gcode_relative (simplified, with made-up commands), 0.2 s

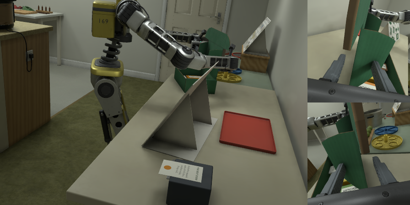R 558 -44 179, 5 97 -23, 100 -6 -2, 58. L 551 203 180, 10 -97 -23, -99 -11 2, 55. Base. Camera -35 -1641 542, 15 92 -36, 99 -12 10

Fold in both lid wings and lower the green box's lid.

T1 G91 G1 X-17.8 Y3.5 Z-1.2 A1.2 B-4.1 C1.5 S40.4
T2 G91 G1 X-17.2 Y-4.1 Z-0.6 A-0.4 B-4.4 C-2.1 S39.7
